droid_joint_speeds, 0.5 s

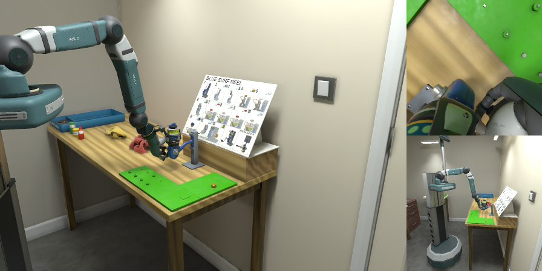R joints -41 72 97 -24 -169, 524 382 890, 78 54 -30, -32 -8 -95, 8, tips 18 30 107, 18 62 108, 6 45 63. Torso joints 852. Base. Camera 419 -990 1391, 17 94 -30, 98 -18 0

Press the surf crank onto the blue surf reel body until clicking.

[0.00, -0.03, 0.03, 0.01, 0.00, 0.92, 0.000, 0.000, 0.000, 0.000, 0.000, 0.000, 0.000, 0.000, 0.000, 0.000, 0.000, 0.000, 0.000]
